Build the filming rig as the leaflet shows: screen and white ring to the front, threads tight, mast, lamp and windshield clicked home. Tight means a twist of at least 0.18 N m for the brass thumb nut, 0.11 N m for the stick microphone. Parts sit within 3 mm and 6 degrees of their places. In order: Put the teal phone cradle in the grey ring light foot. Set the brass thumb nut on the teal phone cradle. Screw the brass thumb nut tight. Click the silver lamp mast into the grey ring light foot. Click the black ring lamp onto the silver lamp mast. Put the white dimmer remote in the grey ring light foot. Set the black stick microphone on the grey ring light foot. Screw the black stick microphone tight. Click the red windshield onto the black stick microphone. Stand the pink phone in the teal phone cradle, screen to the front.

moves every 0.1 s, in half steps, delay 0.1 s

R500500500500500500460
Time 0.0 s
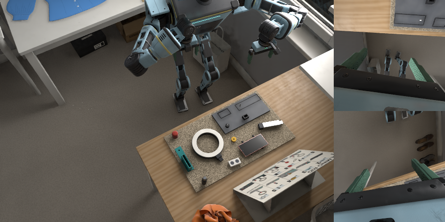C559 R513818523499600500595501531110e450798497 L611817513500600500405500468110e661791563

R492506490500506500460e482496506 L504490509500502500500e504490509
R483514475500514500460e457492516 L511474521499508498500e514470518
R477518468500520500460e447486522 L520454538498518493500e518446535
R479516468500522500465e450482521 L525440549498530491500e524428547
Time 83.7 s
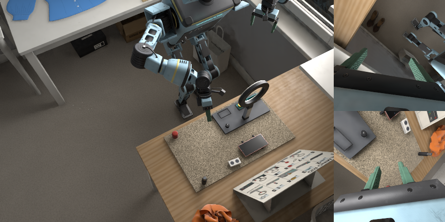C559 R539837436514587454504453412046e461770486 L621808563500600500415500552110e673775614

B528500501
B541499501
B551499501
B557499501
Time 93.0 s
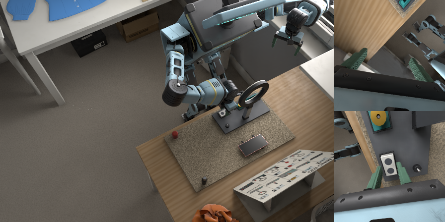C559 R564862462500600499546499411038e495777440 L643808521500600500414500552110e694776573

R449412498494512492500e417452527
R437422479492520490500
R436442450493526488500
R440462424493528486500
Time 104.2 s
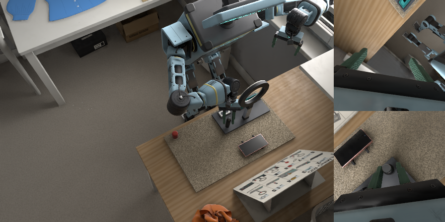C559 R567860440499581441400498499035e498799438 L643808521500600500414500552110e694776573

R504498501500398498500e378476518
R503498503500398498500
R503498505500408500500e398480531
R505498505500422500500e428470526
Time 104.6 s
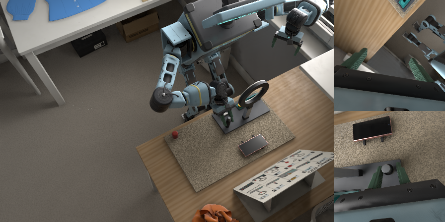C559 R568860440537582457426498433035e474794443 L643808521500600500414500552110e694776573

R503498503500430498500e451470523
R501500502500434500500
R499500504502442500500
R501500502502448500500e492474506 Le500498500
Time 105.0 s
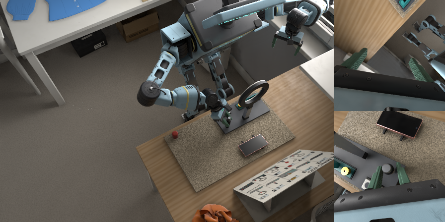C559 R568860441554582482470499405035e466788447 L643808521500600500414500552110e694776573

R501500502500452500500
R501500502500452500500
R500500502500452500500e499516498
R500500502500448500500e499542498
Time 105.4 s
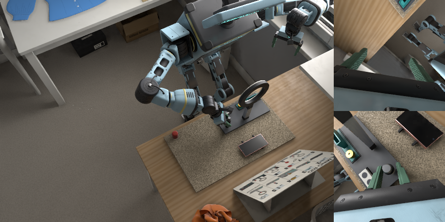C559 R568860442557582503506500400035e466787447 L643809521500600500414500552110e694776573

R497500503500444500500e501550496
R499498504500444498500e512548493
R499500504500440500500e523550489
R499502504500422500500e543562484
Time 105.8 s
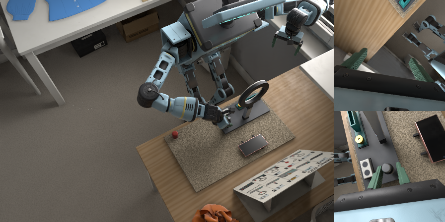C559 R568860442551582526546500411035e469798445 L643809521500600500414500552110e694776573

R497500503500408500465
R497502503500434500500
R500498502500474500500e524510493
hold
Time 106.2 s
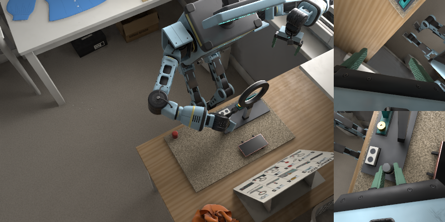C559 R567860443531582549584501446023e479804442 L643808521500600500414500552110e694776573

R500500500500502500500
R502500499500536500500
R505500497500578502500e431478522
R505500497500588500500e437458522
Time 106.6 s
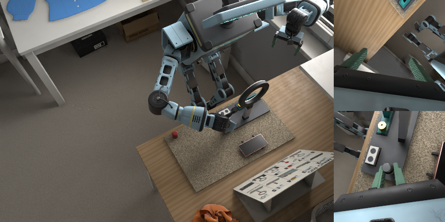C559 R568860443539582542572500431023e472803444 L643808521500600500414500552110e694776573

R503500497500574500500e457450516
R503500497500562500500
R503500497500558500500
R503502497500558502500e488482505
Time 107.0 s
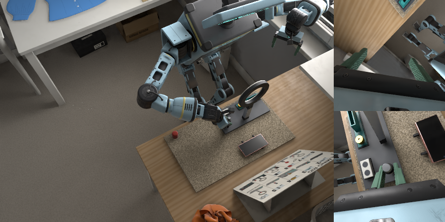C559 R568860442556582514525499403023e464796447 L643808521500600500414500552110e694776573

R501502496500554502500
R501502496500552500500e504490499
R501502496502552500500
R501502496502556500500
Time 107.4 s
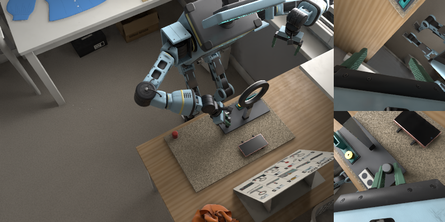C559 R568860441556582490483499401023e464794448 L643808521500600500414500552110e694776573

R501502496500562500500
R499502496500566500500
R499502494500570500500e555520476
R499502494500580498500
